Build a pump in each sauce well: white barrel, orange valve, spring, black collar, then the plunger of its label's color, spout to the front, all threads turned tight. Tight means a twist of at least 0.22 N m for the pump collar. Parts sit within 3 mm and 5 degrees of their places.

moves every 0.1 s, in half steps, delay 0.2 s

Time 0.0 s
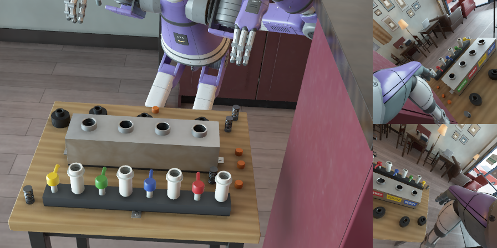C538 R440660574500600500466500406096t515488623i521606624m504606625r487607622e394648636 L545668546500600500534500594096t515512623i521394624m504394625r487393622e608667587

hold
B501498503
B505494509
B511488519
B516481528
B521476536
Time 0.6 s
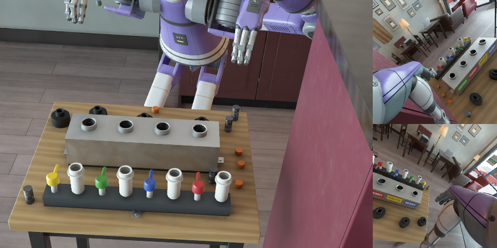C538 R440659572500600500468500405096t515488623i521606624m504606625r487607622e392648632 L546668546500600500532500595096t515512623i521394624m504394625r487393622e608667589

B525472543
B528469549
B530467552
B531466553
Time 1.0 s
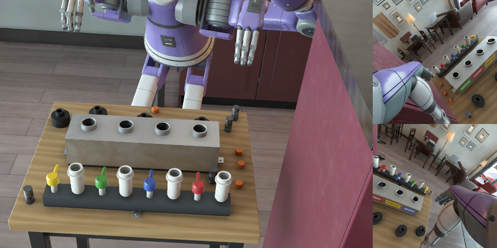C538 R438659558500600500480500402096t515488623i521606624m504606625r487607622e384648611 L547668545500600500520500598096t515512623i521394624m504394625r487393622e603667596

B531465554
B530466553
B528468550
B525473543
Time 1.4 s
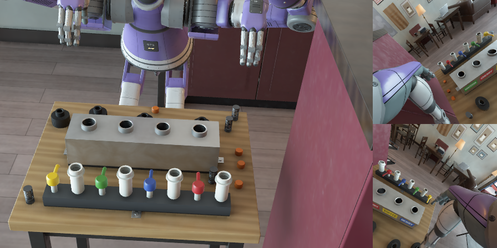C538 R439659540500600500496500400096t515488623i521606624m504606625r487607622e377648585 L548668544500600500504500600096t515512623i521394624m504394625r487393622e596667604

B522476538
B517481529
B512486521
B506493512
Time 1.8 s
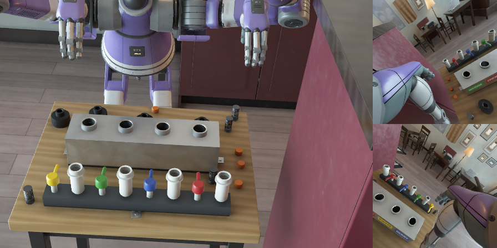C538 R441660527500600500507500400096t515488623i521606624m504606625r487607622e375648565 L549668544500600500493500600096t515512623i521394624m504394625r487393622e590667608

hold
hold
hold
hold
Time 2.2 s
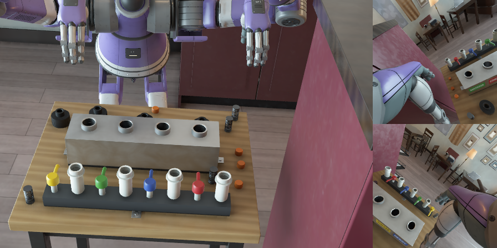C538 R442659525500600500509500400096t515488623i521606624m504606625r487607622e375648561 L550668544500600500491500600096t515512623i521394624m504394625r487393622e589667609

hold
hold
hold
hold
Li501500500r500508501
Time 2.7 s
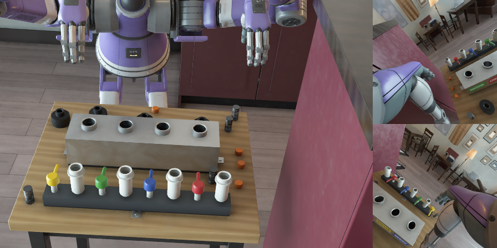C538 R442660525500600500509500400096t515488623i521606624m504606625r487607622e375648561 L549668544500600500491500600096t515512623i521394624m504394625r487393622e589667609

Li502500500m501500500r500538496
Li502500500m502500500r502563471
Lr502554450
Lr503528454
Lr501505472
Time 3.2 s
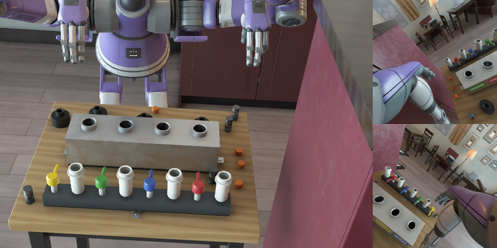C538 R442660525500600500509500400096t515488623i521606624m504606625r487607622e375648561 L549668544500600500491500600096t515512623i523394624m506394625r489455595e589667609

Lr500500491
Lr500499495
hold
Ri501500500r500492501
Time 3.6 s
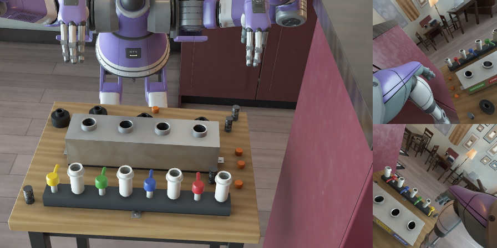C538 R442660525500600500509500400096t515488623i521606624m504606625r487607622e375648561 L549668544500600500491500600096t515512623i523394624m506394625r490460566e589667609

Ri502500500m501500500r500462496
Rm502500500r502437471
Ri502500500m502500500r502446450
Rr503472454
Rr501495472
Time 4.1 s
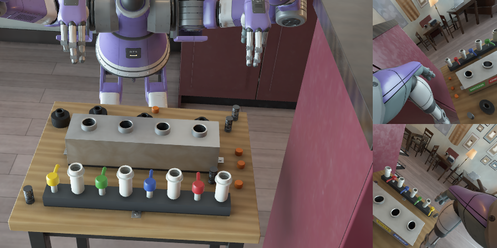C538 R442660525500600500509500400096t515488623i523605624m506606625r489545595e375648561 L549668544500600500491500600096t515512623i523394624m506394625r490459566e589667609

Rr500500490
Rr500501495
hold
R506504499502498497500
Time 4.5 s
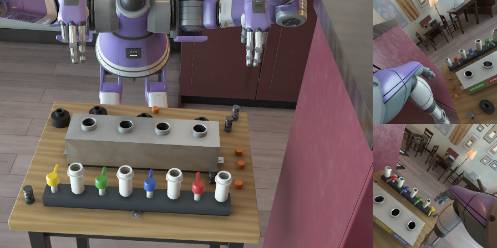C538 R442660525500600500509500400096t515488623i524605624m506606625r490540567e375648561 L549668544500600500491500600096t515512623i523394624m506394625r490459566e589667609

R514510501506498492500
R523518502509496487500e502508494
R535524503514494481500e499510494
R544530505520494475500e498514493
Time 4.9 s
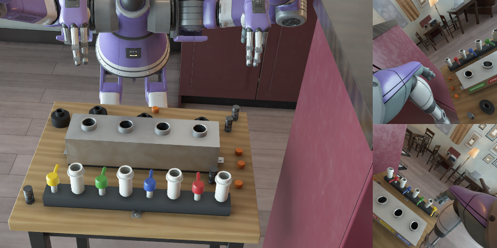C538 R445661525505600504511503401096t515488623i524605624m506606625r490540566e375649560 L549668544500600500491500600096t515512623i523394624m506394625r490459566e589667609

R551532508525494469500e500518490
R561532512529496464500e499524487
R568530515535498459500e501526486
R573526519543500452500e497530488
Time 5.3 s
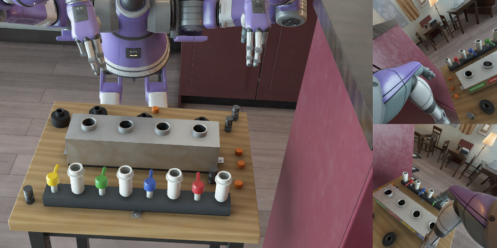C538 R457668528525594522517518403096t515488623i524605624m506606625r490540566e375653558 L549668544500600500491500600096t515512623i523394624m506394625r490459566e589667609

R574518517549504447500e498534486
R575508515555510441500e495540486
R576496508563516437500e495544486
R567484497569520436500e493544490
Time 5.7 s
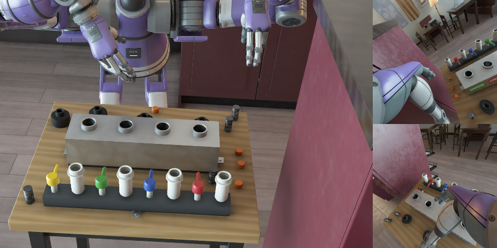C538 R474671533557565550526543413096t515488623i524605624m506606625r490540566e375660555 L549668544500600500491500600096t515512623i523394624m506394625r490459566e589667609

R562472483578526433500e494542491
R549458467581532433500e496540492
R538448448584536435500e498538493
R523446428590540434500e499536492
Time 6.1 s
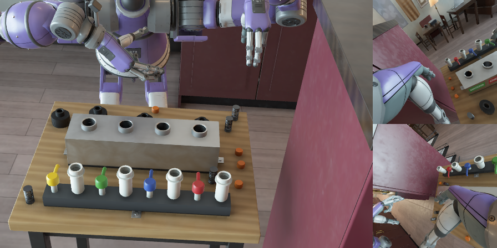C538 R488662531583502555539569439096t515488623i524605624m506606625r490540566e374668553 L549668544500600500491500600096t515512623i523394624m506394625r490459566e589667609

R505460405592544438500e499532494
R485482378600552441500e498536496
R467516362602556445500e497536498
R450554355604558449500
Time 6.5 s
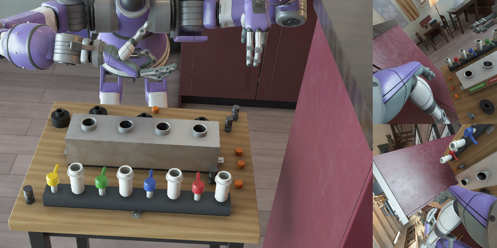C538 R490652509580441506559577475096t515488623i524605624m506606625r490540566e374675551 L549668544500600500491500600096t515512623i523394624m506394625r490459566e589667609

R437588360605562455500
R432596376605562455500e506520495
R444564404601556450500e515510489
R469518440593544447500e527490483
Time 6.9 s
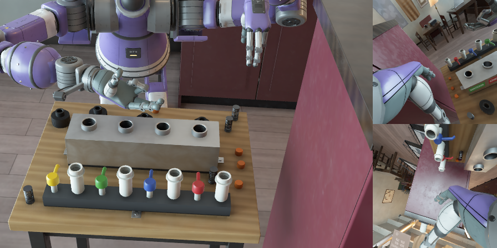C538 R477667477543444429579562499096t515488623i524605624m506606625r490540566e375682551 L549668544500600500491500600096t515512623i523394624m506394625r490459566e589667609

R490492470588536443500e534474480
R500494493586532446500e537476480
R493510502588534448500
R470526500593542444500
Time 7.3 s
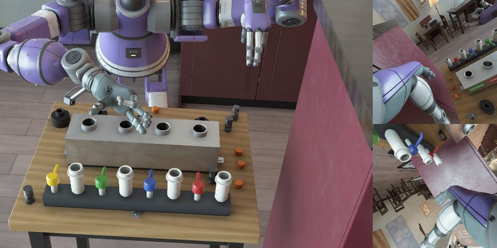C538 R471671467506494400597525504096t515488623i524605624m506606625r490540566e381679547 L549668544500600500491500600096t515512623i523394624m506394625r490459566e589667609

R448536499594552442500
R439540502590556444500
R446536513582554449500
R456530523576550454500
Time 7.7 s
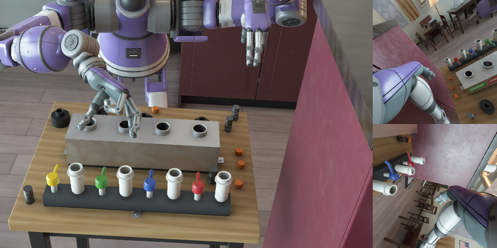C538 R461680468484560421596491474096t515488623i524605624m506606625r490540566e385677545 L549668544500600500491500600096t515512623i523394624m506394625r490459566e589667609

R466522530567546460500
R474516533559540466500
R481512533552534473500
R485508531545528479500
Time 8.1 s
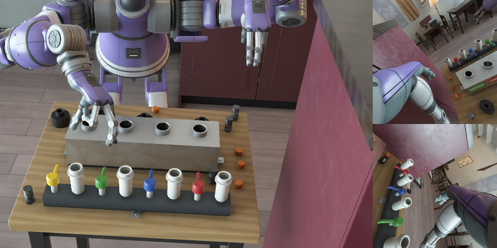C538 R454687476489593466578487439096t515488623i524605624m506606625r490540566e386677545 L549668544500600500491500600096t515512623i523394624m506394625r490459566e589667609

R490502527536522484500
R492500521529518487500
R495500516520512490500
R497500510511508495500
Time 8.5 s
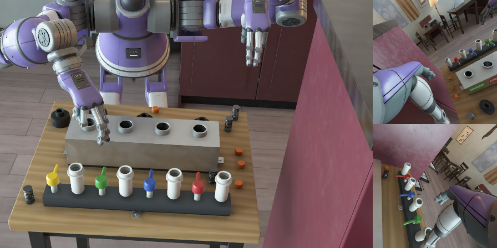C538 R452688483498600495565497424096t515488623i524605624m506606625r490540566e386676545 L549668544500600500491500600096t515512623i523394624m506394625r490459566e589667609

hold
hold
hold
R511490491500498500500t500505501i500492501m500495500 L495492476t500495501i501508501m500505500
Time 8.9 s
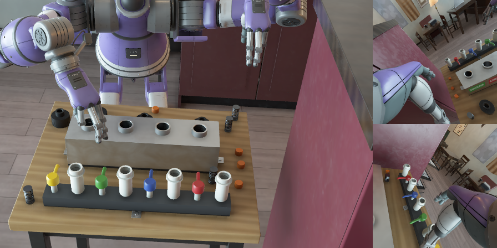C538 R451688484500600500562500421096t515488623i524605624m506606625r490540566e386676545 L549668544500600500491500600096t515512623i523394624m506394625r490459566e589667609

R527482483500496500500t500510501i500486501m500489500 L489484450500502500500t500490501i501514501m500511500e485490452
R550490469500494500500t500511501i500486500m500488500 L483488421500504500500t500489501i500514501m500512500e477486433
R568508458500492500500t500513500i500489500m500488500 L479496400500506500500t500487500i500512500m500512500e471482432
R573526457500490500500t500512500i500488500m500488500 L474502390500506500500t500488500i500511500m500512500
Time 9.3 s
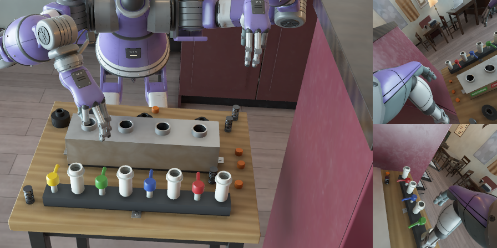C538 R457686481500600500564500423083t515497624i524592625m506597625r490540566e393673542 L547666534500600500492500600083t515503624i524408626m506403625r490459566e586665600

R569544459500490500500t500513500i500488500m500488500 L474506387498506499500t500487500i500511500m500512500
R554564467498490499500t500512500i500495500m500488500 L474512387498508499500t500488500i500504500m500512500
R535572479498492499500t500505500i500496500m500495500 L474518390497508500500t500495500i500505500m500505500
R517564490t500503500m500495500 L475526392497508500500t500497500m501505500
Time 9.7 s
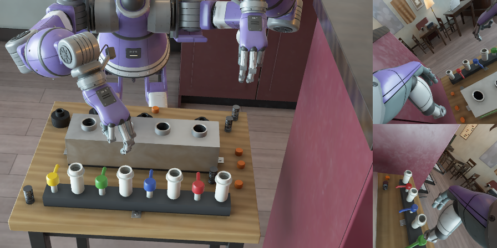C538 R471694473500600501569501428054t515512624i524579625m506582625r490540566e407676539 L542667511500600501497499600054t515488624i524420626m506418625r490459566e577662584

R508550496500496500500i500498500m500499500 L476534391498508499500i500502500m500502500e449500441
R501528498t500510499i499495499m500494499r500500498 L478546397498506499500t500489499i499505499m500507499r500500498e450504443
Rt499500500i500499500m500499500r500499500 L478554405497506500500t499500500i500501500m500501500r500501500e452516447
Rt500508499i500496500m500495499r500500499 L482570415497508500500t500492499i500505499m500504499r500500499e460526456
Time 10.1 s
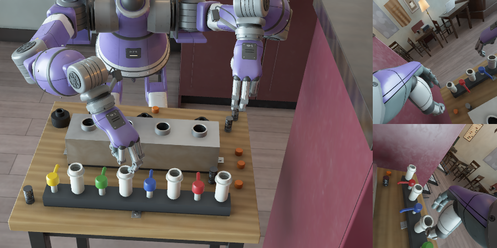C538 R474705471500600501571500430046t515516624i524577625m506577625r490540566e408681538 L537674489500600501503499600045t515484624i524423625m506423625r490459566e567662571

Rt500497500i500502500m500502500r500500501 L484586427497508500500t500503500i500498500m500497500r500500501
Ri500502500 L488598445497506500500i500498500m500498500
L494602461498504499500
L497586478498504499500
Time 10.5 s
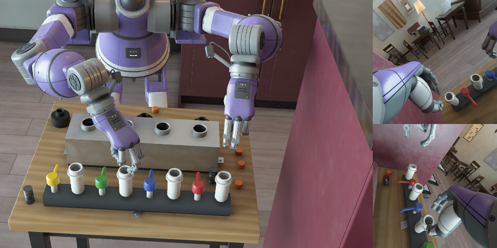C538 R474705472500600501571500430043t515518624i524576625m506576625r490540566e408682538 L534691473500600501508499600043t515481624i523424625m506424625r490460566e560669563

L497566490
L501534498
L500512500
hold
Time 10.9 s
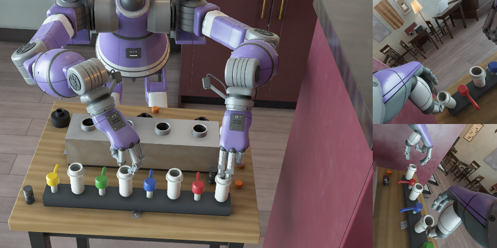C538 R474705472500600501571500430046t515517624i524577625m506577625r490540566e408682538 L534705470500600500510500599045t515483624i524423625m506423625r490460566e560676562

hold
R498512499 L498512499
R500524497t500503500i500498500m500498500 L500524497t500497500i500502500m500502500
R500532497t500508500i500492500m500492500 L500530497t500492500i500508500m500508500e505506504
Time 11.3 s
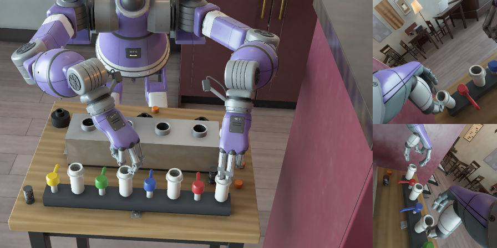C538 R474706472500600501571500430046t515517624i524577625m506577625r490540566e408682538 L533706470500600500510500599045t515483624i524423625m506423625r490460566e561677562

R501526498t500512500i500488500m500489500 L500526497t500488500i500512500m500511500
R500520500t500511500i500488500m500489500 L500520500t500489500i500512500m500511500
R500512500t501500500i500499500m501500500 L502512501t500499500i500501500m500501500
R500508500t501505499i499499499m500499499r500500499 L502508501t501493498i499501499m500501499r500500498
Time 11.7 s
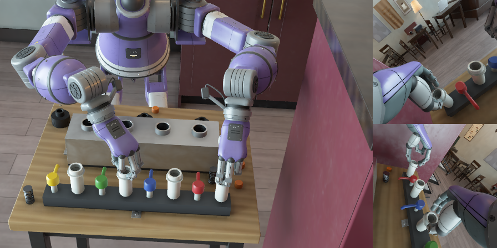C538 R474711471500600501571500430027t515525624i524567626m506568625r490540566e407685538 L533711470500600500510500599027t515475624i524432626m506432625r490460566e561678562

Rt501513496i499496498m500497498r500500497 Lt502486496i499503498m500504498r500500497
Rt501516496i499493498m499493498 Lt502484496i499506498m500506498
Rt501514496r500500497 Li499509498m500508497r500500497
Rt501514497i499491498m500492498r500500497 Lr500500497
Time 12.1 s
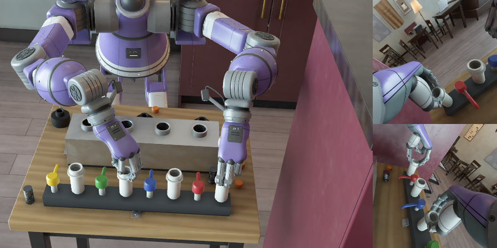C538 R474712471500600501571500430026t515527623i524568625m506568625r490540563e407686538 L533712470500600500510500599026t515473624i523431625m506432625r490460563e561679563

R500496500e496492502 L500498500
R500476500r500500497e499480502 L500478500t501486496m500507498r500499497
R500450500t501515496r500501497 L500450500
R501424506 L498420506
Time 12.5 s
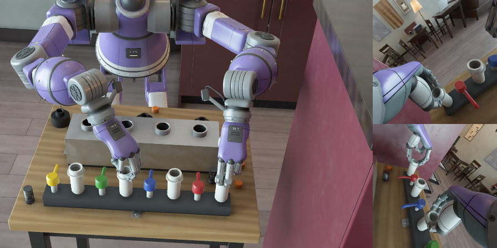C538 R474710471500600501571500430025t515527624i524567625m506567625r490540560e407684538 L533711470500600500510500600026t516473624i524432625m506432624r490459560e561678562

R499406514 L495402514r500499497
R497404535498500499500r500501498 L490402535
R494414555 L482412559
R492436576e459472509 L478436581e539474538
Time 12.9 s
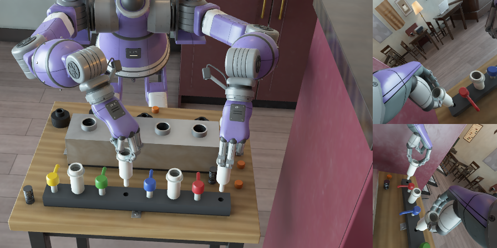C538 R473692475501600500571500430025t515527624i524567625m506567625r490541558e408675539 L532692473500600500510500599026t516473624i524432625m506432625r490458557e560670563

R493450591r500501499 L474452593e546480546
R493468601 L473470602499500502500e547488547
R492480606 L471482605e546496549
R491490605 L471492605
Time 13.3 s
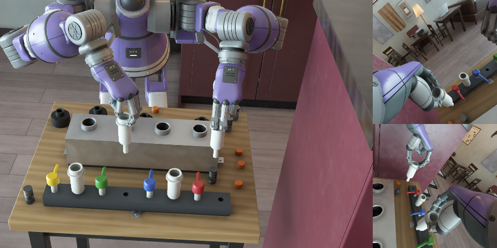C538 R472681493501600499571499430025t515527624i524567625m506567625r490543556e398671541 L527681492500600499510501600026t516473624i524432625m506432625r490458556e569666572

R490498602500500500500 L470498602
R494508580 L477506580
R496512556 L483512557
R499510529 L492512529
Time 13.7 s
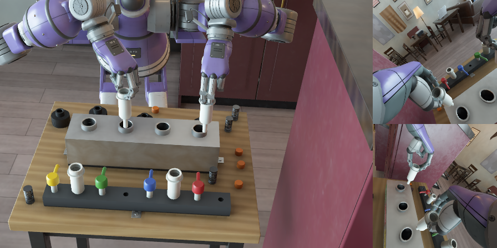C538 R470681513501600498571498430025t515527624i524567625m506567625r490543556e389672544 L521680512500600498510502599026t516473624i524432625m506432625r490458556e576666580

R500504510503500500500
Lt500486496r500499500
hold
R500504500 L499502502
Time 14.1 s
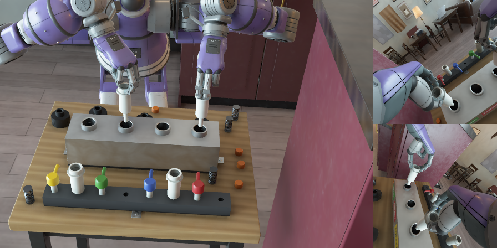C538 R469682517501600499571499430025t515527624i524567625m506567625r490543556e388672544 L520682516500600499510501600026t516473624i524432625m506432625r490458556e577667581

R500520500 L497520500500502500500
R498538499 L497538500
R500548497 L498548499
R500550500 L500548500e510516510
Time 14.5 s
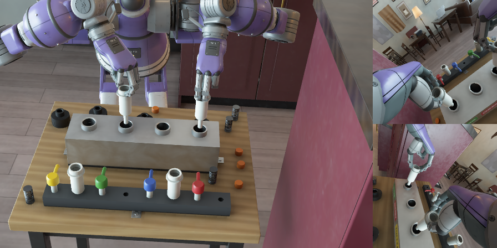C538 R469686517501600499571499430025t515527624i524567625m506567625r490543556e387675544 L519686516500600499511501599026t515473624i524432625m506432625r490457556e578669582

R500548500 L500546500e510516510
R500548500 L500546500e507514508
R500558500e485526507 L500560500
R500568500 L501568498
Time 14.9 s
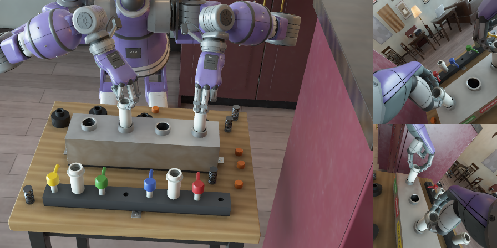C538 R469696517501600499571499430025t515527624i524567625m506567625r490543556e385681545 L519696516500600499511501599026t515473624i524432625m506432625r490457556e580672583

R502560501 L500562500
R502544501 L500544500
R499524502 L500524500
R500508500 L500506500
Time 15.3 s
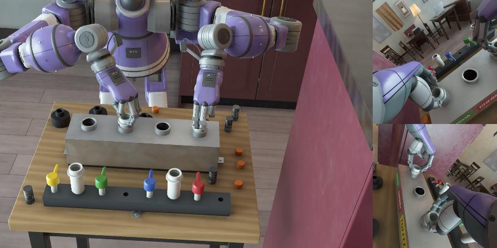C538 R470708517501600499571499430025t515527624i524567625m506567625r490543556e382687546 L519708516500600499511501599026t515473624i524432625m506432625r490457556e581678585

R500502500
hold
Rt501512497i499495499m500495498 L500502500t500489498i499506499m500505499
Rt500504499i500498499m500498499 Lt500496500i500502500m500502500
R500500500t500499500i500501500m500501500 L500500500t500501500i500499500m500499500
Rt500499500i500501500m500501500 Lt500501500i500499500m500499500
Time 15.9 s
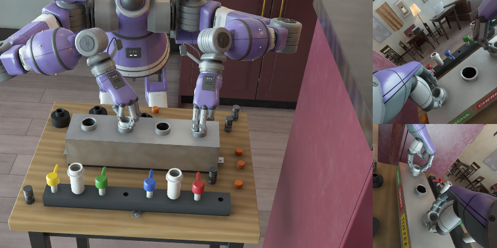C538 R469709517501600499571499430026t515527624i524567625m506568625r490543556e382687546 L519709516500600499511501599026t515473624i524432625m506432625r490457556e581678585

R501496498t500498500i500502500m500502500 L500498500t500502500i500498500m500498500
R498478496t500498500i500502500m500502500 L500480497t500502500i500498500m500498500
R491462486500502500500t500494500i500506500m500506500r500499502 L495464489500502500500t500506500i500494500m500494500r500501501
R473466456500504500500t500492500i500507500m500507500r500499505 L483466458500508500500t500507500i500494500m500493500r500501505
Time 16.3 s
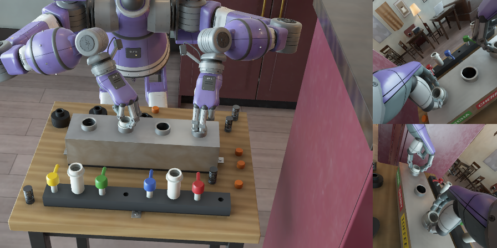C538 R469707516501600500571499430031t515524624i524569625m506570625r490543556e382687546 L519707515500600499511501599031t515476624i524430625m506430625r490457556e581677585

R455480425500508500500r500499505 L473480426500516500500t500506500i500495500r500503506
R447494409502512501500i500503500r500499506 L466492408500522500500r500502507
R444498407500512500500r500499505 L465496405500526500500r500501505e446494438
R446498408500514500500r500499504 L465498405500528500500e440496439
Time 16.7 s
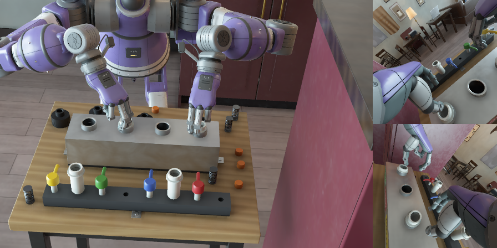C538 R460703500500600500566500425045t515517624i524576625m506577625r490541562e381685547 L514702500499600500523500597044t515483624i524423625m506423625r490460563e574676575

R446500408499514502500e504490498 L465500405498526499500r500500502e435498440
R447504409499512502500r500500501 L467506406498524499500t500501500e428500443
R448506412497512500500r500500501 L467508409498522499500
R459514431 L475514430499516502500
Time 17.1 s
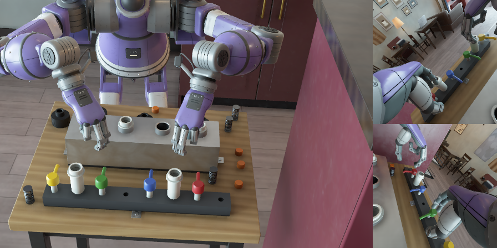C538 R450703483500600501560501420046t515516624i524577625m506577625r490540565e382683546 L507702482500600501539499592045t515483624i524423625m506423625r490460566e560675562

R471516452500504500500 L483516453499510502500
R486510475 L493510475
R496504492499502502500
L500500500
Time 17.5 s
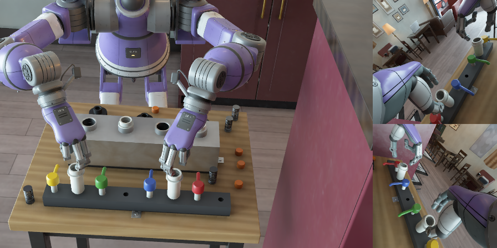C538 R444705472500600501557501418046t515516624i524577625m506577625r490540566e385684545 L503705471499600501547500588045t515484624i524423625m506423625r490460566e549676555

hold
R500502500 L501504498
R501512498 L500512497
R501522498t500503500i500498500m500498500 L500524497t500497500i500503500m500503500
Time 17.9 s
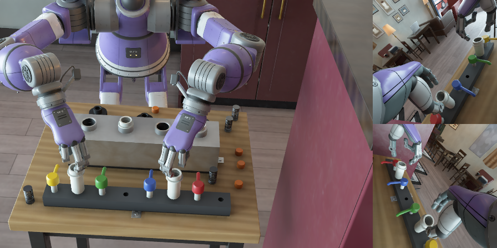C538 R444705472500600500556500417046t515516624i524577625m506577625r490540566e385684545 L503705471499600500547500588045t515484624i524423625m506423625r490460566e549676555

R500528500t500508500i500492500m500492500 L500528497498500499500t500492500i500508500m500508500
R500526500t500512500i500489500m500489500 L501528498t500488500i500512500m500512500
R500522500t500511500i500489500m500489500 L500520500t500489500i500511500m500511500
R500512500t500501500i499500500m500499500 L500512500t501498500i500501500m500501500
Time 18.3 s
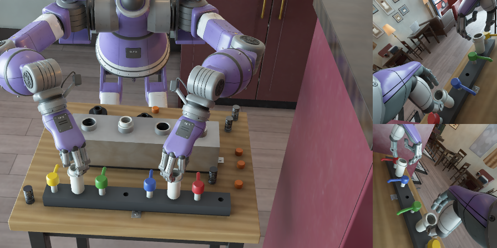C538 R444711472500600500556500417032t515523624i524570625m506570625r490540566e384686545 L504711470500600500547500588032t515477624i524430625m506430625r490460566e550679555

Rt501505498i499499499m500499499r500500499 Lt501492498i499502499m500502499r500500498
Rt502513496i499496498m500497498r500500497 Lt502485496i499505498m500504497r500500497
Rt502516496i499493498m500494498 Lt501484496i499507498m500507497
R500502500t501513497i499492498r500500497 Lt500489498m500507498r500500497
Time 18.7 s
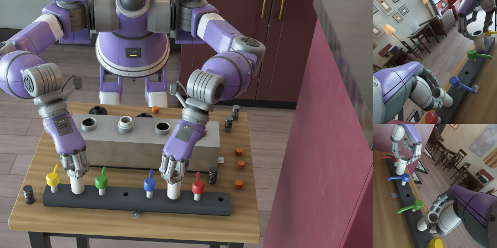C538 R444712472500600500556500417027t515526624i524568625m506568625r490540565e384687545 L504712470500600500547500588027t515474624i524433625m506432625r490460564e550680555

Rt501513497i499491498m500493498r500500497 Lr500500497
R500498500t501513497 L498498499
R500478500r500500497 L498478499r500499497
R500452500t501514496r500501497 L499452502
